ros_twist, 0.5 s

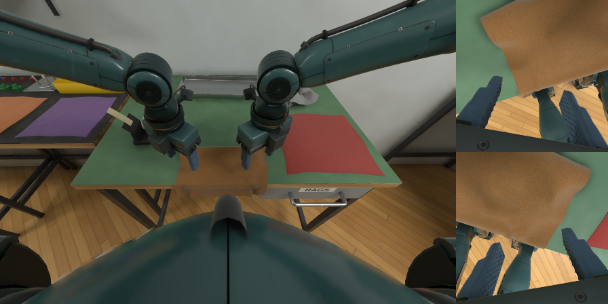R 365 -76 897, 3 0 -100, 55 -83 1, 67. L 361 116 896, 4 -1 -100, -52 -85 -1, 67. Base. Head 0 50. Camera 106 0 1226, 64 0 -77, 0 -100 0

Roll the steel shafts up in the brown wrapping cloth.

right_twist: {linear: {x: 0.033, y: 0.008, z: 0.005}, angular: {x: -0.01, y: 0.07, z: 0.59}}
right_gripper: {position: 0.075}
left_twist: {linear: {x: 0.041, y: -0.010, z: 0.005}, angular: {x: 0.03, y: 0.07, z: -0.67}}
left_gripper: {position: 0.074}
cmd_vel: {linear: {x: 0.000, y: 0.000}, angular: {z: 0.000}}
head: {pan: 0.00, tilt: 0.00}
